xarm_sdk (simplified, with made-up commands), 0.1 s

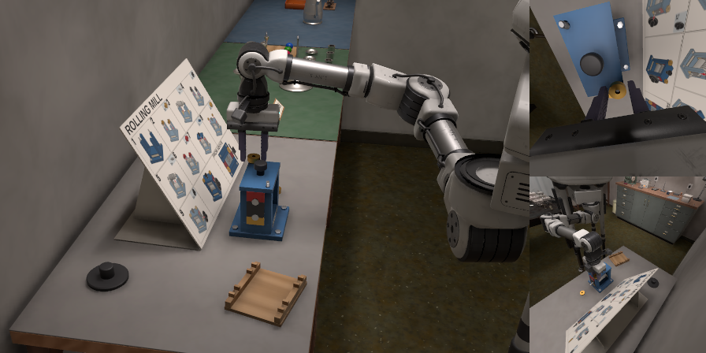R 759 -204 149, 0 -1 -100, 95 31 0, 35. Base. Camera 227 910 788, 36 -79 -49, -91 -42 1
arm.set_servo_cartesian([758.5, -203.8, 148.5, -179.8, 0.3, 108.2])
arm.set_gripper_position(273)
base.move(0.0, 0.0, 0.0)

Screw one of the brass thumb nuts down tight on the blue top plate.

arm.set_servo_cartesian([758.5, -203.8, 147.5, -179.8, 0.3, 136.2])
base.move(0.1, -0.1, 0.0)
